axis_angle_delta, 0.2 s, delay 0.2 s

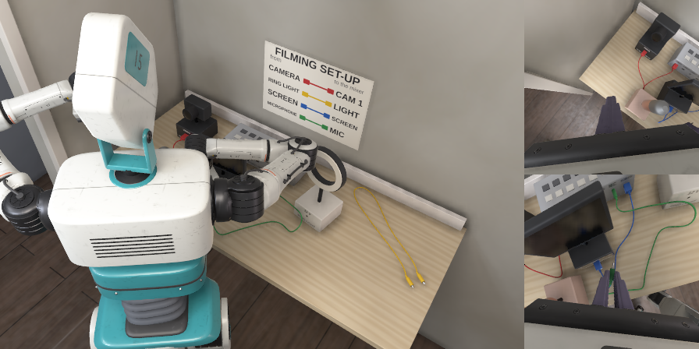R 379 -159 908, 25 -15 -96, -90 -39 -17, 11. L 507 153 1060, 33 -7 -94, 8 -99 10, 0. Base. Camera -659 -197 2049, 69 -8 -72, -9 -100 2

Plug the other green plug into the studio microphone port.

right position: -0.1 -0.1 0.0; rotation: 0.77 -0.61 0.19 0.1; gripper: 0.0
left position: 0.0 -0.2 0.0; rotation: 0.95 0.22 0.23 0.1
base: -0.2 0.0 3.2
